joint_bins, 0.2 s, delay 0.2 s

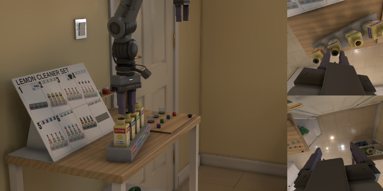R joints -38 111 22 127 -66 3 138, 348 -394 410, 0 0 -100, 0 -100 0, 94. L joints 44 86 -106 98 -29 -10 73, 201 542 144, 0 0 -100, -40 -92 0, 31. Torso joints 760. Base. Camera -477 1834 505, 42 -88 -21, -90 -43 -1

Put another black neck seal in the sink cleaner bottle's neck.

128 128 128 128 128 128 128 255 129 134 133 153 120 111 136 83 128 128 128 128
